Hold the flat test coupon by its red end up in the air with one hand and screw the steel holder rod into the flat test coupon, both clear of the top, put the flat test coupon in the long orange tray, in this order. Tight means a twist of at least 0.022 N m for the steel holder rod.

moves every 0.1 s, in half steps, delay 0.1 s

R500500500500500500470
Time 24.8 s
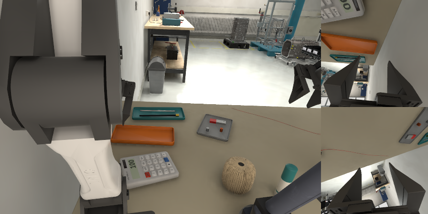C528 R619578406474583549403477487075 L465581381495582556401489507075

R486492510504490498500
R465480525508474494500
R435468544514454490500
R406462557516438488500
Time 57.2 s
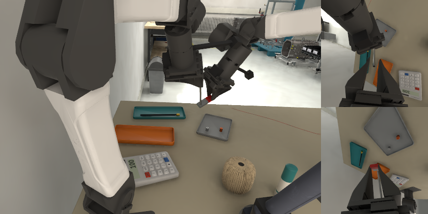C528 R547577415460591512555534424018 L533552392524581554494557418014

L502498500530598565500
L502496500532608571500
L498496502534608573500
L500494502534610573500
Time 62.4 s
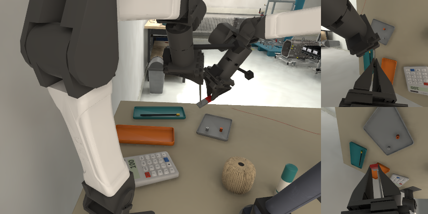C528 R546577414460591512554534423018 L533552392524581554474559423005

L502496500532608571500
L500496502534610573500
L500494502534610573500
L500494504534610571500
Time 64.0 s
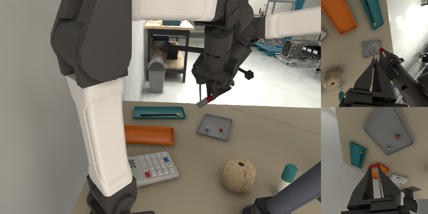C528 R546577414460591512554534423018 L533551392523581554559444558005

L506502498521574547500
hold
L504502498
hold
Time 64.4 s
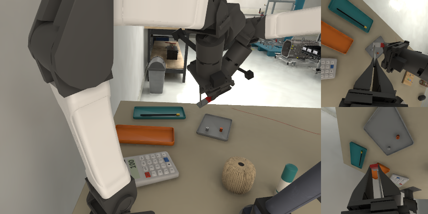C528 R546577414460591512554534423018 L533551392523580555589460521005

L502502500498498496517
L502502500491478482500
L502502500485452466500
L502500502476424447500
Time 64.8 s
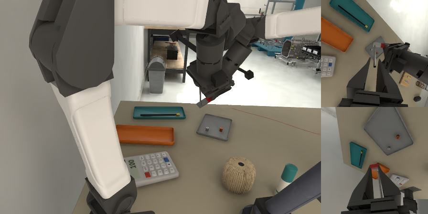C528 R547577414460591512554534423018 L533551392524580554584455530022

L504500500472406435500
L504498498468396427500
L506500496466392425500
L504500498466390425500
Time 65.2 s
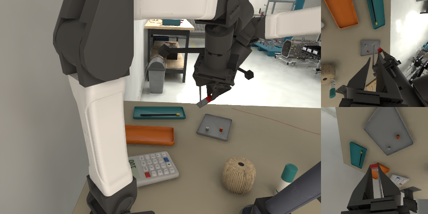C528 R546577414460591512554534423018 L533551392525580554527440576022

L500502500466390427500
L500500500466390427500
L500500500466390425500
L502500500466390425500
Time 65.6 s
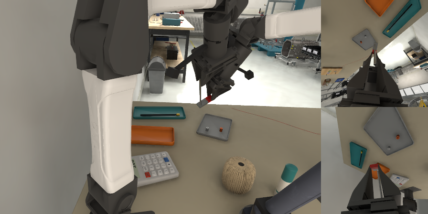C528 R546577414460591512554534423018 L533551392524580555444466576022

L500500500466390425500
L502500500466388425500
L500498500466390427500
L500498498466390425500
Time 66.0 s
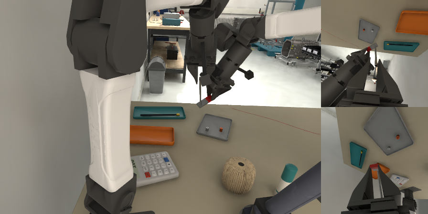C528 R546577414460591512554534423018 L534552392524580554403516519022

L498498500468390425500
L498498500468388425500
L500498500468388425500
L500498500468390425500
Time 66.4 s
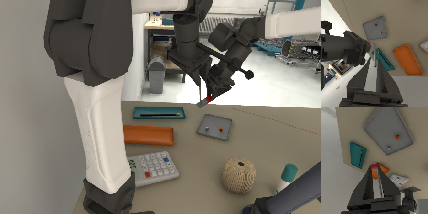C528 R547577414460591512554534423018 L533552392524581554434554448022

L500498500470396429500
L496500502479430451500
L496500502489466476500
hold
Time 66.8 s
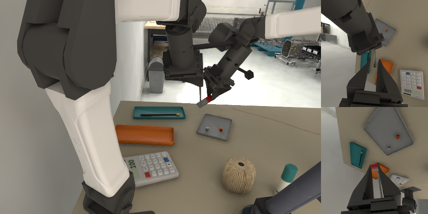C528 R546577414460591512554534423018 L533552392524581554496556417022

hold
L500498500508524516478
L500498500517550534500
L502498500523580551500
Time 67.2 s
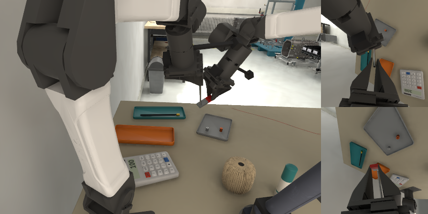C528 R547577414460591512554534423018 L533552392524581554488558419005

L502496500530596563500
L502496500532608571500
L500494502534610573500
L500492502534612573500
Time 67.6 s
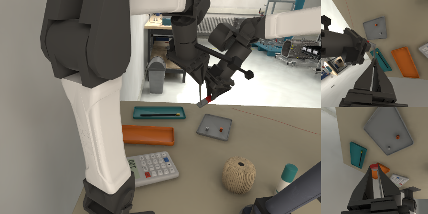C528 R546577414460591512554534423018 L533552392524581554424550459005

L500492502534610573500
L502492502536612573500
L502492502536610571500
L502490502534610571500
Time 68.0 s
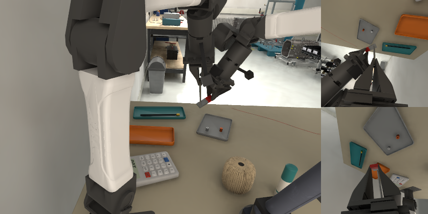C528 R546577414460591512554534423018 L533553392523581554405506531005

L504490502534612573500
L504490502534610571500
L504492502534610571500
L504494502534612571500
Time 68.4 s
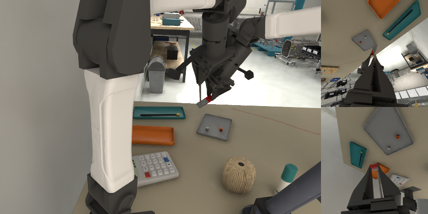C528 R546577414460591512554534423018 L533552392523581554457459580005

L504494502534614573500
L504496502534612573500
L504496500534612573500
L504498500534612571500
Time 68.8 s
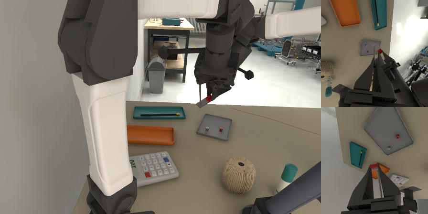C528 R546577414460591512554534423018 L533551392523581554542441570005

L504500500532606567500
L506500498521574547500
hold
L504502498
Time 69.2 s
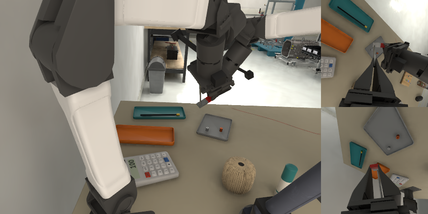C528 R546577414460591512554534423018 L533551392523580555589459522005

hold
L504502498498498496517
L504502498491478482500
L502502500485452464500
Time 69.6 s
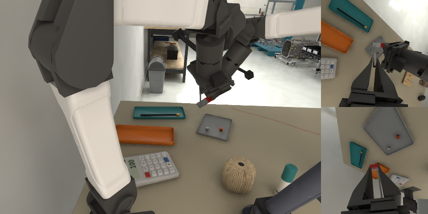C528 R546577414460591512554534423018 L533551392523580555588459523021

L504500500476426447500
L504500500472406435500
L504500500468394427500
L504500498466390425500
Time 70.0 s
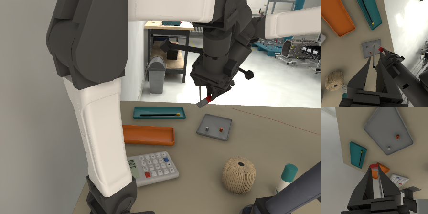C528 R546577414460591512554534423018 L533551392524580555547441566022

L504500498466390425500
L500500500466390427500
L500500500466390425500
L500500500466390425500
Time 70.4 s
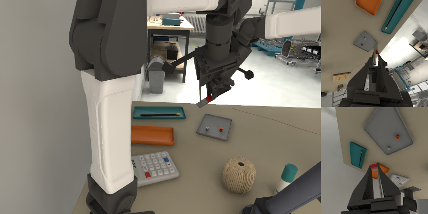C528 R546577414460591512554534423018 L533551392524580554463456582022

L500500500466390425500
L502500500466390427500
L502502500466390427500
L502498500468390425500
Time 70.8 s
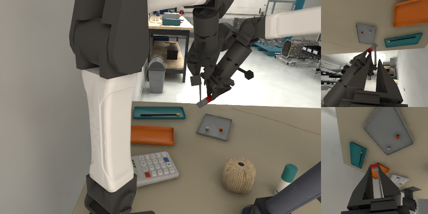C528 R546577414460591512554534423018 L533552392524581554407503536022

L498498500468390425500
L498496500468390425500
L500496500468390425500
L500498500468390425500
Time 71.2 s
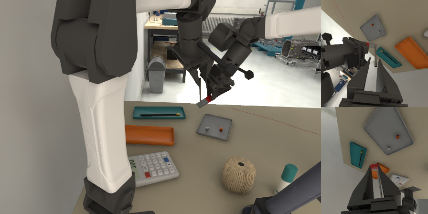C528 R546577414460591512554534423018 L533551392524580554420548464022

L498500500468390425500
L498500500468398429500
L496498502479430453500
L496498502
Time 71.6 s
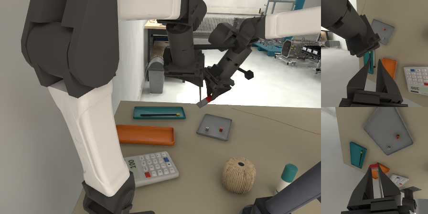C528 R546577414460591512554534423018 L534552392524581554489558419022

hold
L500500498500500498500
hold
hold
L502498498508524516478
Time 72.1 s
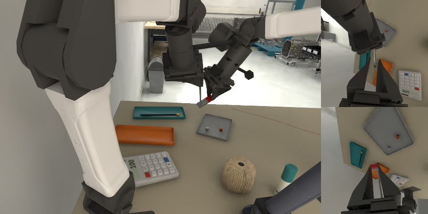C528 R546577414460591512554534423018 L533552392524581554498556417022

L502498498517550534500
L504496500525580551500
L502496500530598563500
L502496500532608569500
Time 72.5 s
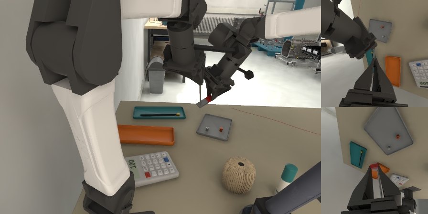C528 R546577414460591512554534423018 L533552392524581554456559432005

L500494502534610573500
L502492502534610573500
L502492502534610573500
L502492502534610571500
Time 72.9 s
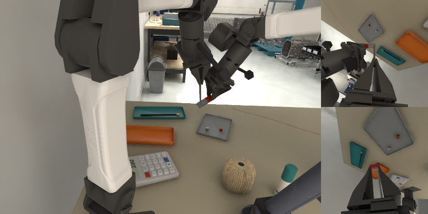C528 R546577414460591512554534423018 L533552392523581554405531495005

L502490500534612571500
L502490500534612573500
L502490500534610571500
L502492500534612571500
